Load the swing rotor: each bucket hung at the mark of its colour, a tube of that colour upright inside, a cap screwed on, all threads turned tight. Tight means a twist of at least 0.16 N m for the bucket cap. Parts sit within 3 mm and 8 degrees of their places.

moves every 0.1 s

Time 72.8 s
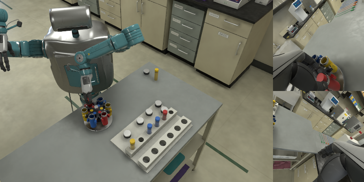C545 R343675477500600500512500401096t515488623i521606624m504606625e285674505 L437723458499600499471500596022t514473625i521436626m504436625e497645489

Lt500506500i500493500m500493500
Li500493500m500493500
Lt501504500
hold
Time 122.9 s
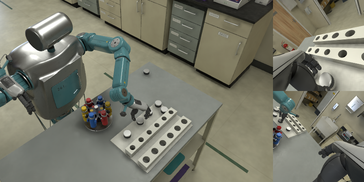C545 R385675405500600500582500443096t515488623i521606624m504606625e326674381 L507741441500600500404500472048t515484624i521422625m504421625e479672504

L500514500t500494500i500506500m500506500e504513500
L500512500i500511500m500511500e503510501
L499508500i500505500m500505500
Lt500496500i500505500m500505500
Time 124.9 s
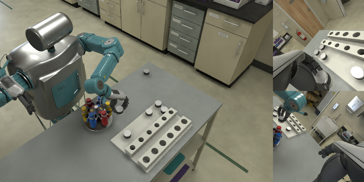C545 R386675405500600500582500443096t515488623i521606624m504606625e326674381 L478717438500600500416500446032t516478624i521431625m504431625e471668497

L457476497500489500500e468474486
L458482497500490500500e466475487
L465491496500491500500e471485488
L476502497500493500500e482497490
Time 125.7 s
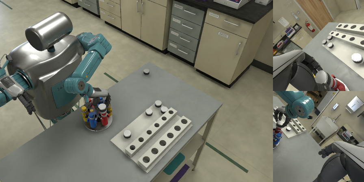C545 R385675406500600500582500443096t515488623i521606624m504606625e326674381 L460713436500600499426499433032t515478624i521431625m504431625e456660489

L501503500501500500500
L501506500502500500500
L501509500
L501511500
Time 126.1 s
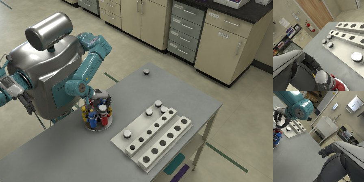C545 R385675405500600500582500443096t515488623i521606624m504606625e326674381 L460716436500600501426501433032t515478624i521431625m504431625e456661489

L500511500e505510497
L500510500
L500508500
L500506500
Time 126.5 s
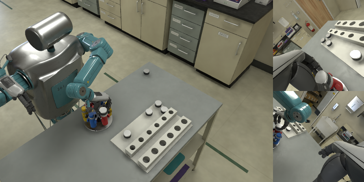C545 R386675405500600500582500443096t515488623i521606624m504606625e326674381 L460720436500600501426501433032t515478624i521431625m504431625e458664488

L500503500
hold
Lt502481496i499513497
hold
L500501500500502500500
L500502500500512500500e508502503
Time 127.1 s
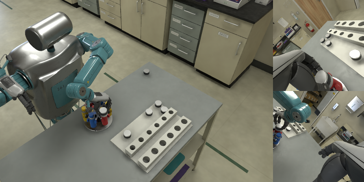C545 R385675405500600500582500443096t515488623i521606624m504606625e326674381 L460720436500600501424501435032t516478624i521430625m504431625e458664488

L500502500500524500500
L500501499500537500500
L499502500500548500500t501483496m501505499e529498523
L499502500500554500500
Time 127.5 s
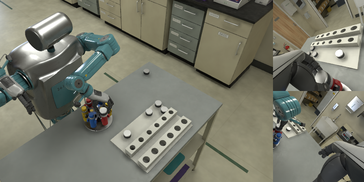C545 R385675406500600500582500443096t515488623i521606624m504606625e326674381 L460720436501600501401501487032t516478624i521430626m504430625e466663495

L500502500500557500500
L499502500500558500500
L499502500500558500500
L499502500500558500500e532511543
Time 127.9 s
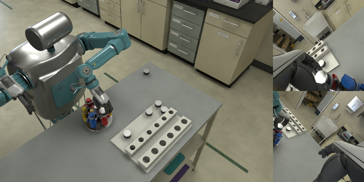C545 R386675406500600500583500444096t515488623i521606624m504606625e326674381 L460720436501600500424501565032t516478624i521431626m504431625e481664511

L499502500500558500500
L499502501500555500500
L500502501500552501500
L500502500500550501500
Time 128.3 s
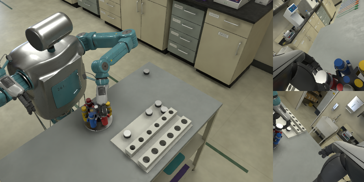C545 R385675406500600500582500443096t515488623i521606624m504606625e326674381 L460720436501600500493500600032t516478624i521431626m504431625e490672525

L500502500500549500500i499512497
L500502500500548500500e503520497
L501502500500548501500
L501502500500547501500
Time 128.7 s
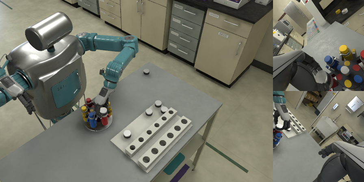C545 R385675406500600500582500443096t515488623i521606624m504606625e326674381 L460720437500600499559501581032t516478624i521430626m504431625e492681525

L501502500500550500500e489518468
L500502500500555500500
L500502500500555500500
L500502500501553500500e468498452
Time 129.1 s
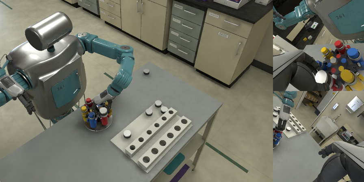C545 R385675406500600500582500443096t515488623i521606624m504606625e325674381 L460720437500600499598501518032t516478624i521430626m504431625e485687509

L500502501501545500500e468488458
L500502500501535500500t500485497i500511498m500504499e471483470
L500502500500521500500t500494499i500504499m500502500
Lt500501500i500499500m500499500
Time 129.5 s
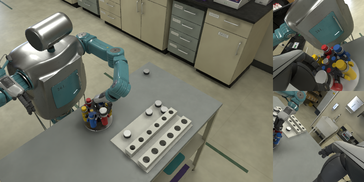C545 R385675405500600500582500443096t515488623i521606624m504606625e326674381 L460720437499600499597501475033t516479624i521430626m504430625e474682496

Lt500501500
Lt500501500i500498500m500498500
Lt500502500i500498500m500498500
Lt500503500i500497500m500497500
hold
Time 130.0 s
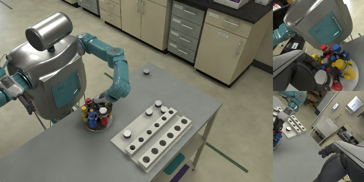C545 R385675405500600500582500443096t515488623i521606624m504606625e326674381 L460721437499600499597501475040t517482624i521426626m504427625e474682495

Lt499500500i500498500m500498500
hold
hold
L500496500500490500500
L500493500500477500500e519496521
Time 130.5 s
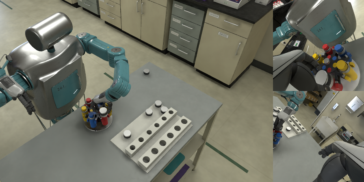C545 R385675405500600500582500443096t515488623i521606624m504606625e326674381 L460720437499600499599501485041t516482624i521425626m504426625e475682497

L500493500500464500500e527494534
L499496500500454500500e531493545
L499498500500447500500e529490550
L500499500499444501500
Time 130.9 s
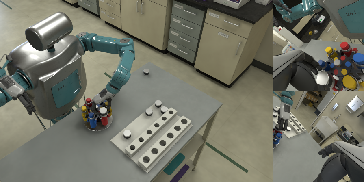C545 R386675405500600500582500443096t515488623i521606624m504606625e326674381 L460718436501600500586499551041t516482624i521425626m504425625e487679513

L500499500499445501500e513474543
L499499500499448501500e502459533
L499499499499453501500
L500499500499457500500
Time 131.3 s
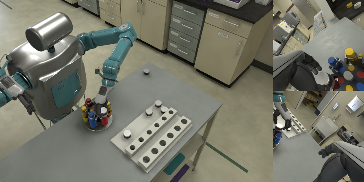C545 R385675405500600500582500443096t515488623i521606624m504606625e326674381 L460718436501600500529500596041t516482624i521425626m504425625e488664527

L500500500499459500500e474450502
L499500500499458500500
L500500500500458501500e469464488
L500500499500456501500e478483482
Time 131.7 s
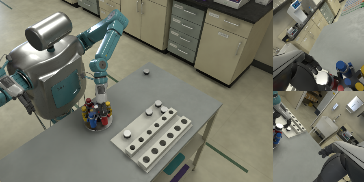C545 R385675405500600500582500443096t515488623i521606624m504606625e326674381 L460718437501600500469500595041t516482624i521425626m504425625e476645525

L501500499500450500500e483496473
L500499499499444499500
L500499499499442499500
L500499499500442500500e480515458
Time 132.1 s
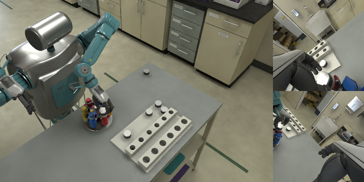C545 R385675405500600500582500443096t515488623i521606624m504606625e326674381 L460718436501600500410502544041t516482624i521425626m504425625e466642512

L500500500500443500500e497539456
L500502501500444500500e502552457
L499503501501447501500e493544462
L499505502501454501500t499495500i500505500m500504500
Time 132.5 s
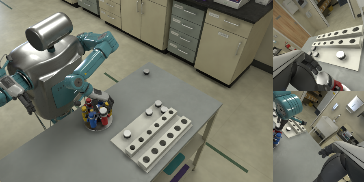C545 R386675405500600500582500443096t515488623i521606624m504606625e326674381 L460718436500600500406500467041t516481624i521425626m504426625e464660495

L499506502501467500500t499494500i500506500m500505500
L499507501501480500500i500506500m500505500
L500505500501491500500t501497499i500503499m500501499
L500503500500501500500t502486497i500509498m500503499
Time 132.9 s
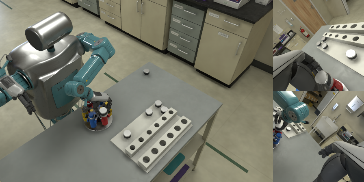C545 R386675405500600500582500443096t515488623i521606624m504606625e326674381 L460720436501600501417501444034t514479624i521429626m504430625e460664490

L499502500500513501500t503477494i500515496m500506498
L500501500500526501500t503472492i499518495m500508498
L500501501500539501500t502474492e524498519
L500501501500548500500
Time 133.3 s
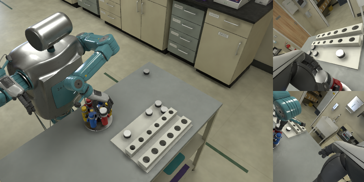C545 R385675405500600500582500443096t515488623i521606624m504606625e326674381 L460720436501600501401501484031t516476624i521429625m503431625e466663495

L501501500500553500500t501477493i499517495
L501501501500555500500t501478494m501506498
L500501501500556500500t500479494i499516496
L501501500501556500500t500480495i500514497
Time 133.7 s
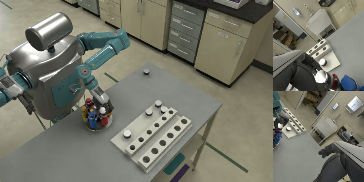C545 R385675406500600500583500444096t515488623i521606624m504606625e326674381 L460720436501600500420501560032t516477624i521429625m504431625e479663510

L501501500501556501500t500481495m501505498e529515541
L501502500500555501500t500482496m501505499
L500502500499552501500t500483496i499513497
L501502500500550500500m500505499
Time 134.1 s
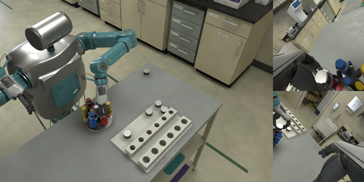C545 R386675406500600500583500443096t515488623i521606624m504606625e325674381 L460720437501600500485500599032t515477624i522430626m504430625e490671525

L501502500500548500500t500483496i499512497m500504499
L501502500500547501500t500484496e506522503
L501502500500548501500i499511497
L501501499500549501500e497523481
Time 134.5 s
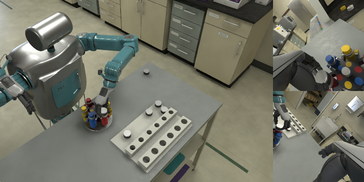C545 R385675405500600500582500443096t515488623i521606624m504606625e326674381 L460720437501600499552500585032t515477624i522429625m504430625e492681526

L501502499500551500500t501483496i499512497
L500502499500554500500t501482496i499513497m501505499
L500502499501554501500t501481495i499514497m501505498
L500502499501552501500e470499452
